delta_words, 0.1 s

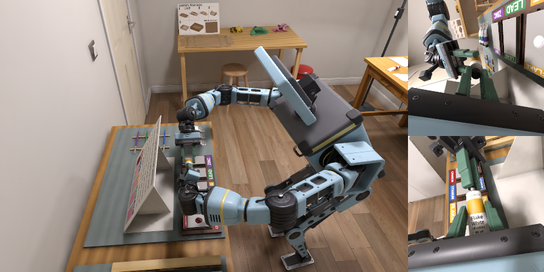R -77 829 859, 6 61 -79, -100 0 -7, 34. L -73 820 803, -6 20 98, -41 89 -21, 17. Base. Camera 972, -1 63 78, 100 1 0

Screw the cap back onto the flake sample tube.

R right 0 close 1 L down 1 away 3 tipaway 0 close 3
